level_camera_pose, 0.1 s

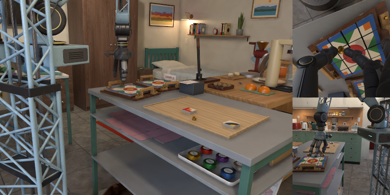R -132 258 1416, 1 100 0, -28 0 96, 13, tips 0 -20 176, 30 100 173, 0 16 178, -30 101 174. Camera 373, 1 26 97, 100 -3 0
R467565604501600500472500596013t500500500i500500500m500500500r500500500

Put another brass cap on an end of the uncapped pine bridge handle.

R457567614500600501452500588000t500505498m500492498
